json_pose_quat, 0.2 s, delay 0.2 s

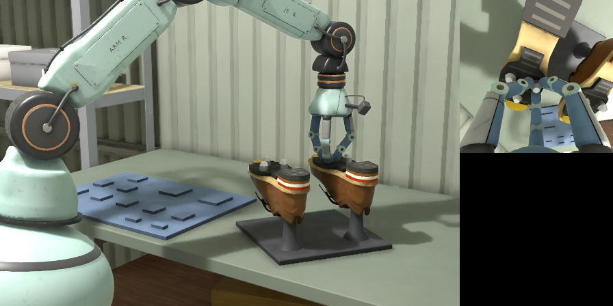R 492 -293 954, -1 0 -100, -74 67 1, 13, tips 0 -14 146, 11 7 146, -14 7 146. Base. Camera -780 -982 1295, 78 59 -23, 60 -80 -1
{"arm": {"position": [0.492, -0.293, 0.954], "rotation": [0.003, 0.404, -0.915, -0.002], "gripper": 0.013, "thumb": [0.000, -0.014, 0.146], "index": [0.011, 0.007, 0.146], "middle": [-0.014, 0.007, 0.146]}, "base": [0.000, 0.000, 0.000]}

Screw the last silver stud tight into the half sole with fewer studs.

{"arm": {"position": [0.492, -0.293, 0.951], "gripper": 0.000, "thumb": [-0.001, -0.007, 0.142], "index": [0.003, 0.003, 0.142], "middle": [-0.002, 0.003, 0.140]}}
